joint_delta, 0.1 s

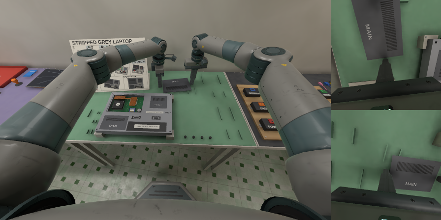R joints 89 15 -100 49 -84 81 27, 794 -160 21, 0 0 -100, -12 99 0, 0. L joints 86 8 -95 52 90 -83 -39, 766 56 12, 0 0 -100, -99 -12 0, 0. Torso joints 611. Base. Camera 133 2 547, 62 2 -79, 3 -100 0

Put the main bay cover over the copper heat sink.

R500499500500500500501501 L500498500497500500499500 B500500500
